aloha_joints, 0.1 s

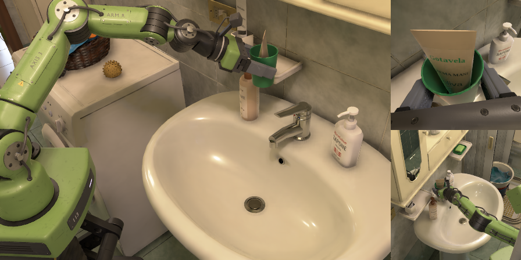R joints -71 57 -63 84 -12 0 -131, 578 333 1040, 87 16 -47, 18 -98 0, 69. Torso joints 182. Camera 545 -532 1561, -15 75 -64, 99 11 -10
[-1.236, 0.999, -1.099, 1.463, -0.216, -0.004, -2.288, 0.73, 0.182]

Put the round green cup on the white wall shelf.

[-1.167, 1.057, -1.057, 1.252, -0.230, 0.093, -2.257, 0.71, 0.182]
